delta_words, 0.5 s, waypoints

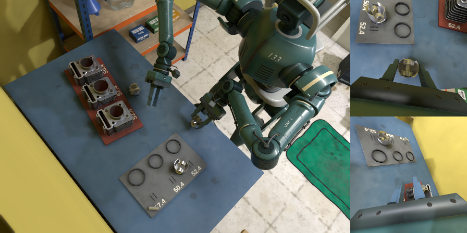R 26 915 550, -20 57 -80, -61 -71 -36, 22. L 224 1004 532, -51 81 -29, -50 -1 86, 51. Base. Camera 1866, 11 87 47, 99 -13 0

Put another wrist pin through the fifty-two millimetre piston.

R right 0 L right 4 down 25 away 1 ccw 3 open 19 B500500500
